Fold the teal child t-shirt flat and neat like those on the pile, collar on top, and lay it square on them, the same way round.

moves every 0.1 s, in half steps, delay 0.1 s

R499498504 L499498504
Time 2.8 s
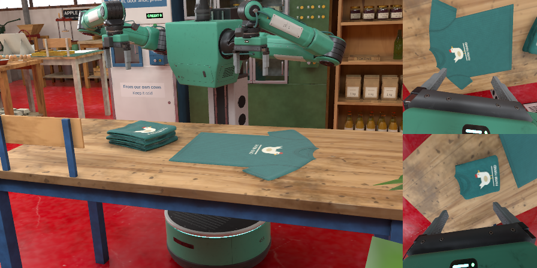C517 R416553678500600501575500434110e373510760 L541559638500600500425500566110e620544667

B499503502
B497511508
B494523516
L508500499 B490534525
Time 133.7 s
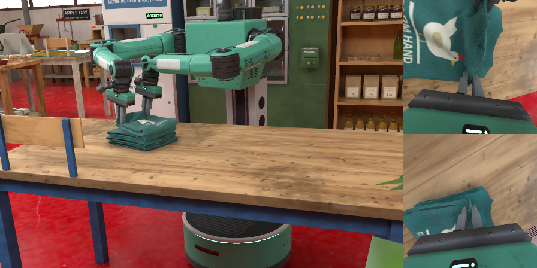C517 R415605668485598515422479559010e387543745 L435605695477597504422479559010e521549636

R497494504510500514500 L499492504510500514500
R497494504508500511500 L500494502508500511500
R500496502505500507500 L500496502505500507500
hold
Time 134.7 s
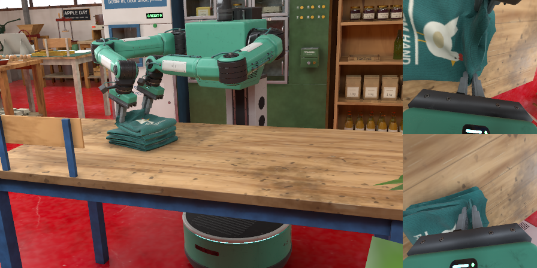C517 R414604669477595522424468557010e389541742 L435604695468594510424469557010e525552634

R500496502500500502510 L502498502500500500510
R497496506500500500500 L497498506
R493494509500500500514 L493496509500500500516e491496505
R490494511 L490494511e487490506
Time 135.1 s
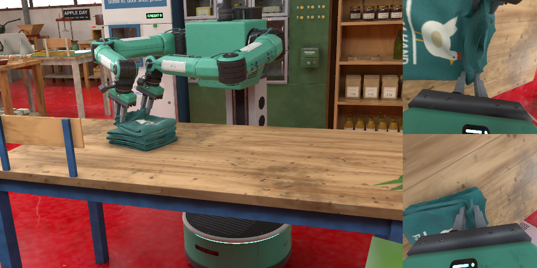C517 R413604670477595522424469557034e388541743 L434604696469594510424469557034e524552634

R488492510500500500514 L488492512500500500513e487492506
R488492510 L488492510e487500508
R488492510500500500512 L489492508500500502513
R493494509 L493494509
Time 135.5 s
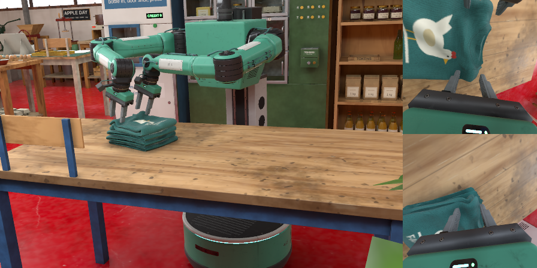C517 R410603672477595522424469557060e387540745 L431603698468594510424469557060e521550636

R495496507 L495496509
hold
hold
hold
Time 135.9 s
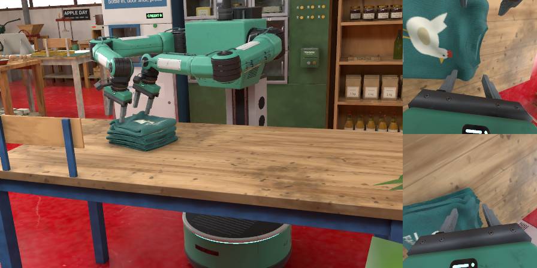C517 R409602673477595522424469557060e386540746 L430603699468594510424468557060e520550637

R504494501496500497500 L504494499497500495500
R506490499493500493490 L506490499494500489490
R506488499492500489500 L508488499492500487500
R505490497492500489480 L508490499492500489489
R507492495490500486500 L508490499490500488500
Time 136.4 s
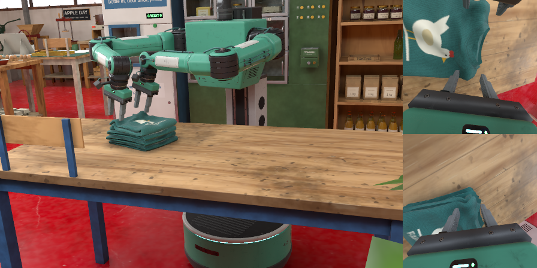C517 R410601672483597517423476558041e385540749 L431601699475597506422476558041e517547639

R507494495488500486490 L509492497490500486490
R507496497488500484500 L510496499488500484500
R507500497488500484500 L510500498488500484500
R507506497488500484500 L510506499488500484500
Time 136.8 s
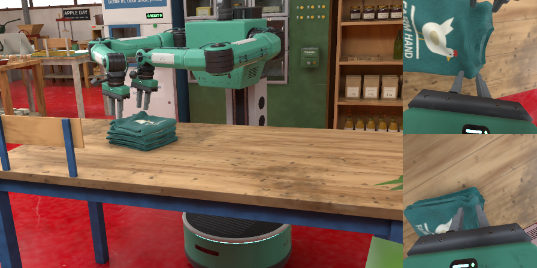C517 R411600671493599510421489560030e382542754 L432600698485599498421489560030e512543642

R507510497488500486500 L510510498488500484500
R505512497492500489500 L508514499492500489500
R502512498 L504514501495500495500
R504516501498500498500 L504516501496500497500
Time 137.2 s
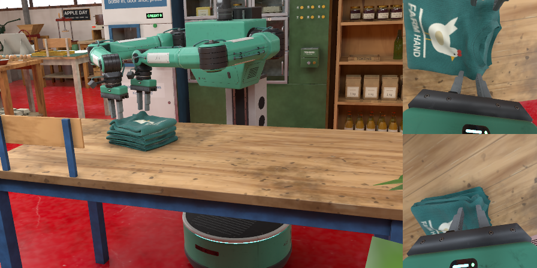C517 R411602670502600502420500560030e381546758 L433603698494599492420500560030e508542645

R504516501 L504516501
R502516500 L502516500
R502516500 L502516500
R504514501 L502514500
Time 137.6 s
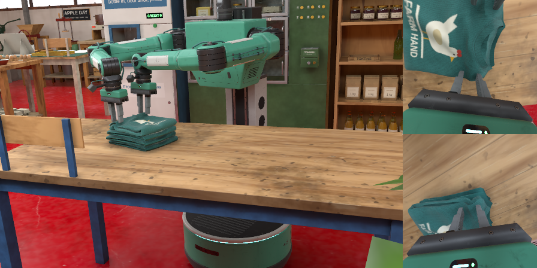C517 R411606670503600502420501560030e381547758 L433606698495599490420502560030e508544646

R504512501 L502512500
L502506500
Le498498502
R502498500
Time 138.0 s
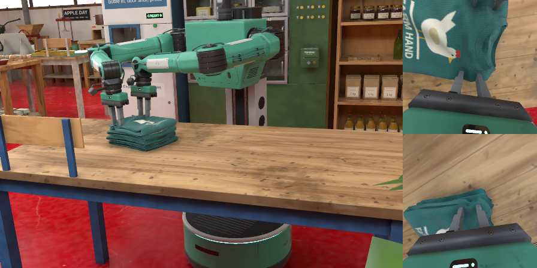C517 R411609670503600502420501560030e381548758 L433609698495599490420502560030e508545646

L504498501
hold
hold
L502500500
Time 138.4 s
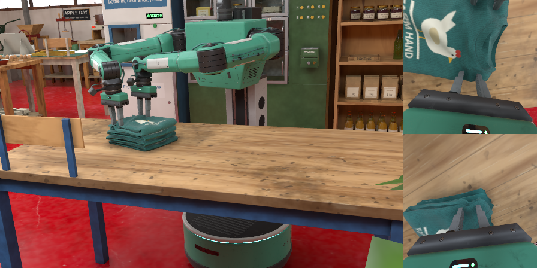C517 R411609670503600502420501560030e381548758 L433609698495599491420502560030e508544646

R502500500
R504502501 L502502500
R504502501
hold
R502500500 L502500500
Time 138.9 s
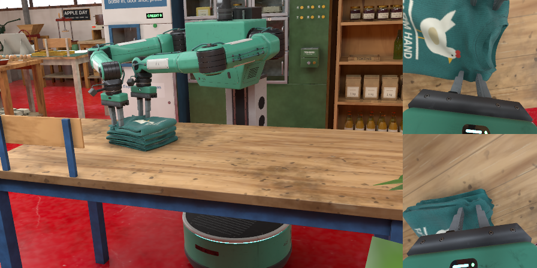C517 R411609670503600502420501560030e381549758 L433609698495599491420502560030e508545646

L502502500
R502502500
L504502501
hold
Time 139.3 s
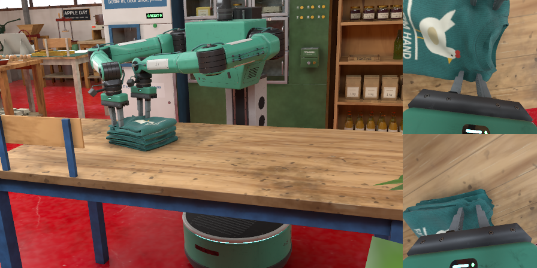C517 R411610670503600502420501560030e381549758 L433610698495599490420502560030e508545646

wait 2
R504500501
L502500500
R502500502
R500500502500500500503 L500500502500500500504
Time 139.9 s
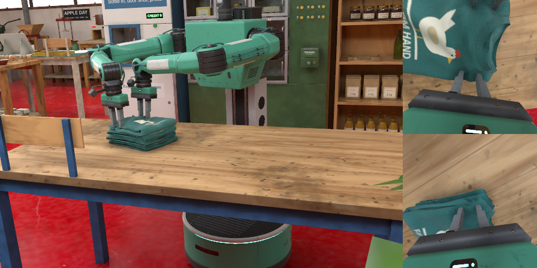C517 R411610670503600502420501560030e381549758 L433610698495599490420502560030e508545646

R499500504 L500500502
R499500504498500500503 L499500504500500500504
L497500504
R500500502500500500504 L497500504500500500505
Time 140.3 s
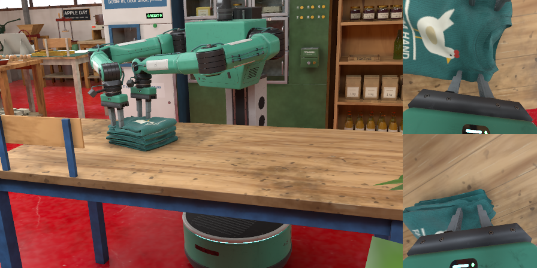C517 R411610671503600501420501560036e381549759 L433610698495599491420502560038e507545646

R498500502 L497500504
R498500502500500500503 L500502502500500500504
R499500504 L499502504
R499500504500500500503 L499502504500500500504
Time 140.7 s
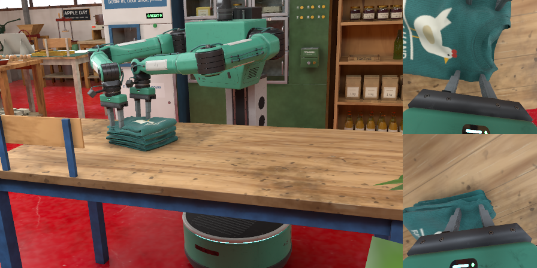C517 R410611671503600502420502560043e381550759 L432611699495599490420502560047e506546647

L499500504
hold
R502500500 L502500500
hold
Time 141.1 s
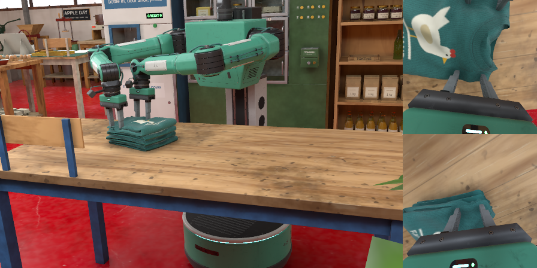C517 R410611672503600502420502560046e381550760 L431611699496599490420502560051e506546648

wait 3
R502488502 L502488500
R502478502 L502476500
R504466501 L502464500500502502500
R504460501 L504460501
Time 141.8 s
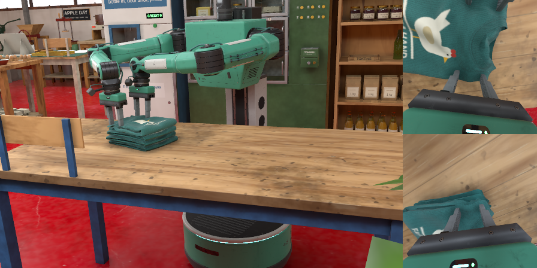C517 R410607672503600502420502560046e380548760 L431608699495599491420502560051e506544647

R504456501 L504456501
R502456500 L504456501
R500456498502500500500 L504456503
R500460498 L504458503502500502500
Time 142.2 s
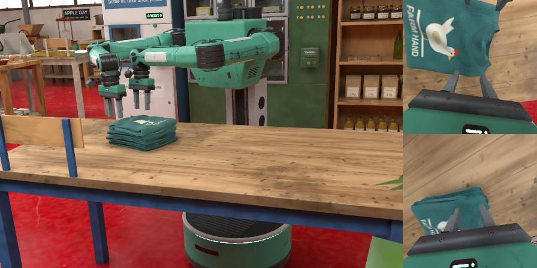C517 R409599672503600502420501560046e380544760 L431599700495599491420501561051e506540647

R502466498502500502500 L504464503
R502470498 L504472503
R502482498 L504482503
hold
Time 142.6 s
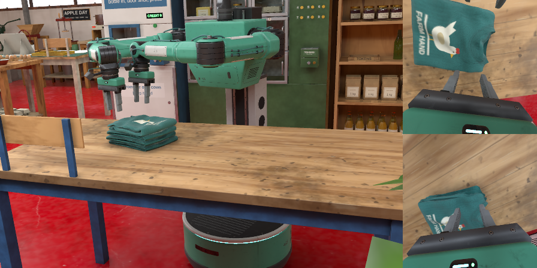C517 R409593671502600503420500560046e380542759 L432593700494599491420500561051e507537646

hold
hold
R508498503 L517488496500498500540e514490488
R511498506 L531478495502498500540e521484483
R515498506 L542470490502500502540
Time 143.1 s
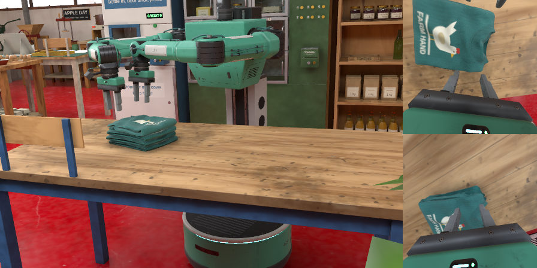C517 R410593671502600503420500560046e380541759 L433591699494599491420500560063e509535645

R517498507 L548470491500500500536
R517496507 L551464485
R517498509 L555466484
R519498509 L558466480
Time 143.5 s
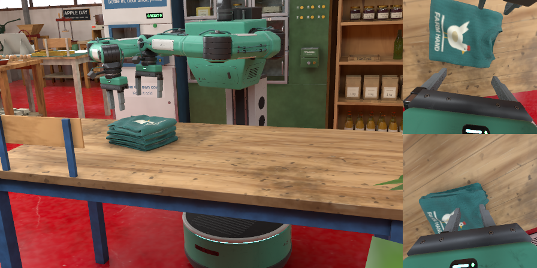C517 R413593673502600503420500560046e380542759 L443585697494599492420500560110e516532639

R521498509 L560464477
R523500511500500502500 L561464471
R522502513 L564466467
R524504514498500502500 L564468465
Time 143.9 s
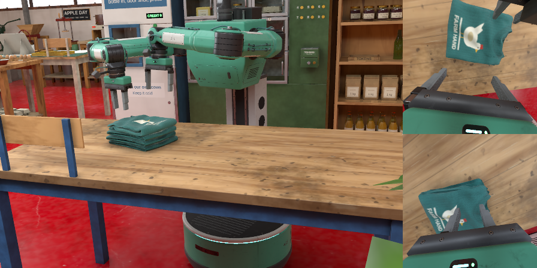C517 R416593675501600502420500560046e380542760 L455578692493599492420500560110e527529633

R525506512 L568470462502500498500e571488468
R523508511498500502500 L569470460e575486471
R521508511498500502500 L569472458503500496500
R517510509498500502500 L569474456505500497500
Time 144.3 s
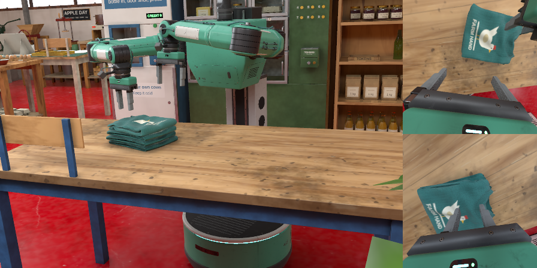C517 R421595677500600501420500560046e380543761 L468572684494600493420499560110e542526626

R511510506 L569474456505500497500
R507510505 L568476453503500496500
R506512503 L565478455503500496500
R504514503 L563478455503500496500
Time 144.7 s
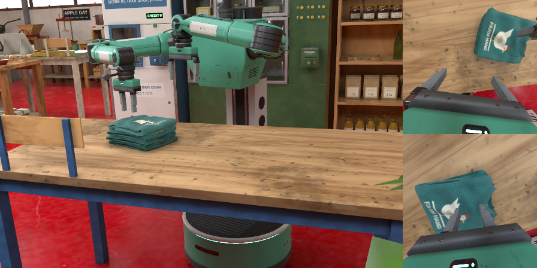C517 R423598678500600500420500560046e380544761 L482567674496600496420499560110e560527622

R504516503 L561480455
R504518503 L559482456500500498500
R504520503 L557484458503500496500
R504518503 L553484459
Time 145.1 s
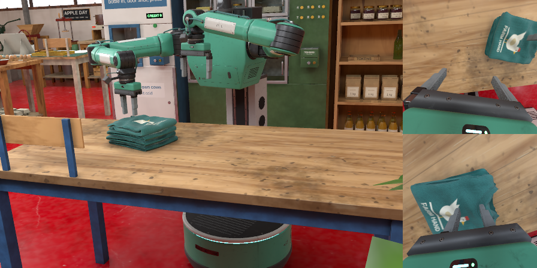C517 R423601678500600500420500560046e380546761 L495563664497600498420499560110e576528621

R502518502 L550486463502500498500
R502518502 L545488466e558500507
R502518502 L541490468500500498500
R502516502 L537490471500500498500
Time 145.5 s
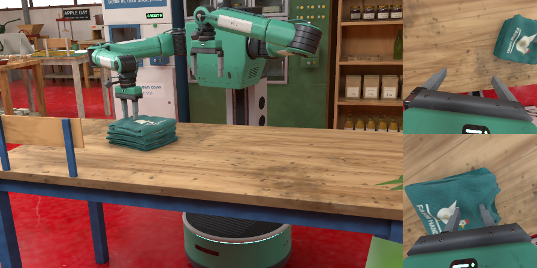C517 R423606678500600500420500560046e380548761 L504561656498600499420499560110e589528622

R500514502 L532492476
L518494487500500498500
L507496495
R500498502 L500498502
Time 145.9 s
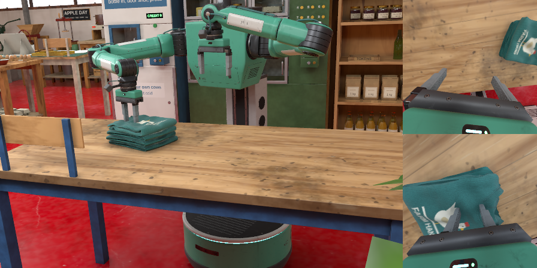C517 R424608678500600500420500560046e380549761 L510560652499600500420499560110e594529623

hold
hold
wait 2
R499498504 L499498504
hold
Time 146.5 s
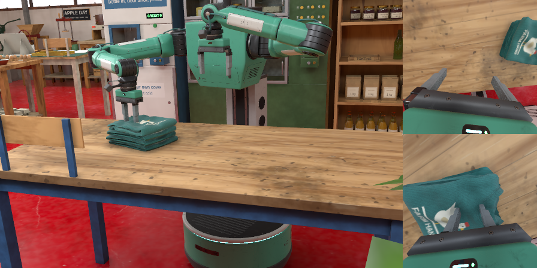C517 R423608678500600500420500560046e380549761 L510560652500600500420500560110e594529623

hold
L500498502
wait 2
R500500502
R502502502
R502506502
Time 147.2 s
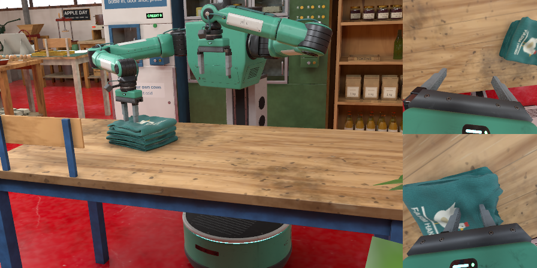C517 R423608679500600500420500560046e380549761 L509560652500600500420500560110e594528623

R502506500
R500506502
R500504502
R500504502
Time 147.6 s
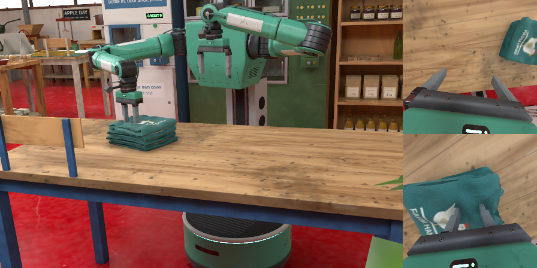C517 R423610679500600500420500560046e380550761 L509560652500600500420500560110e594528623

R502504502
R502504502
hold
R500502502
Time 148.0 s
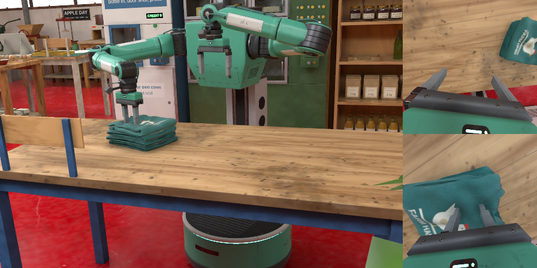C517 R423610679500600500420500560046e380550761 L509560652500600500420500560110e594528623

hold
R500504502
hold
hold
hold
R502504502
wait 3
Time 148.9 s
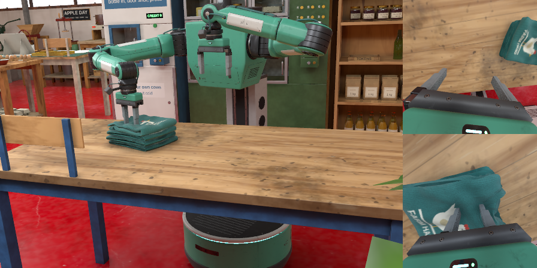C517 R423611678500600500420500560046e380551761 L509560652500600500420500560110e594529623

R500488502
R500478502
R502468502
R502464502
R504458499
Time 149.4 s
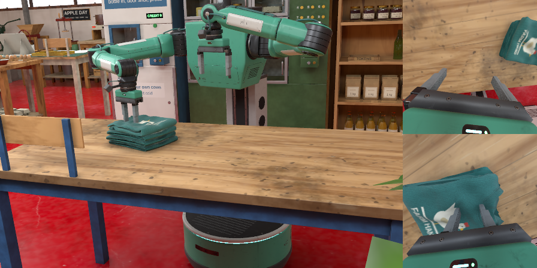C517 R423606678500600500420500560046e380548761 L509560652500600500420500560110e594529623

R511456496
R520458487
R529462480
R533476479
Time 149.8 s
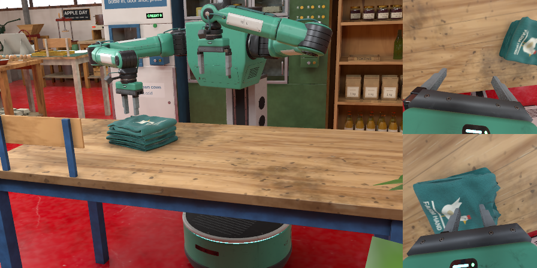C517 R426598676500600500420500560046e381545757 L509560652500600500420500560110e594528623

R533490479
R532498478
R532500478
R529504480
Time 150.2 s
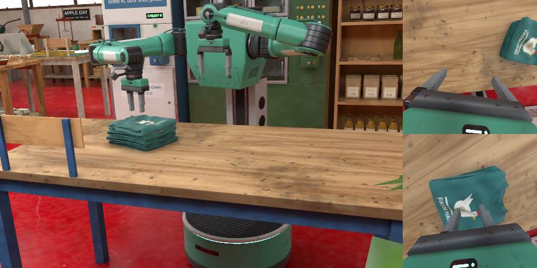C517 R433596671500600500420500560046e384544750 L509560652500600500420500560110e594528623

R525506483
R515504492
hold
hold
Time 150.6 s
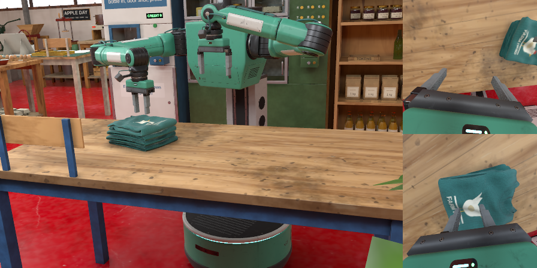C517 R437597668500600500420500560046e386545746 L509560652500600500420500560110e594528623

hold
R500498502
R502504500
R507514497498498500500
R509526495
